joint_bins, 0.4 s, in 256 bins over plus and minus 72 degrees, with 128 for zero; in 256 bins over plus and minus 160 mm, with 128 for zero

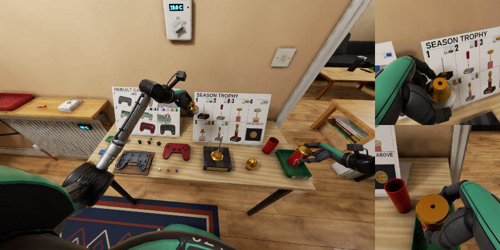R joints 55 66 -80 60 147 -32 -28, 543 -437 99, 9 58 -81, 99 -16 -1, 40, tips 15 18 124, 24 74 125, 5 73 125, -10 43 56, -22 42 51. L joints 29 23 -16 108 38 -76 47, 548 105 281, 7 -58 -81, -99 -13 0, 34, tips 15 -13 124, 15 -79 125, 6 -45 63, -10 -43 56, -22 -42 51. Torso joints 342. Base. Camera 99 19 626, 70 17 -70, 23 -97 -1

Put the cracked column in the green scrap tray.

120 126 140 126 122 126 129 67 128 128 128 128 128 128 128 128 128 128 128 128 128 128 128 128 128 128 128 128 128 128 50 128 128 128 128 128 128 128 128 128 128 128 128 128 128 128 129 128 128 128
